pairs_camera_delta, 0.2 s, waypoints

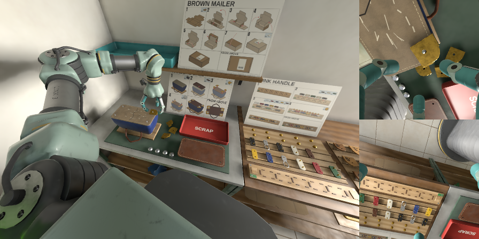R 455 198 219, 0 69 73, -86 -36 35, 142, tips 0 -82 147, 71 41 147, -71 41 147. L -135 -59 645, -11 75 66, 20 -63 75, 62, tips 0 39 146, 33 -20 146, -33 -20 146. Base. Camera 1413, 0 -69 -72

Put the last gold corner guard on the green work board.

R: position x=+0 y=+0 z=+0 | L: position x=-18 y=-7 z=+21 rotation rx=+1.4 ry=-14.6 rz=-10.2 grip=+1 thumb thumb_x=+0 thumb_y=+0 thumb_z=+0 index index_x=+0 index_y=+0 index_z=+0 middle middle_x=+0 middle_y=+0 middle_z=+0 | base forward=+0 left=+0 turn_left=+0.0
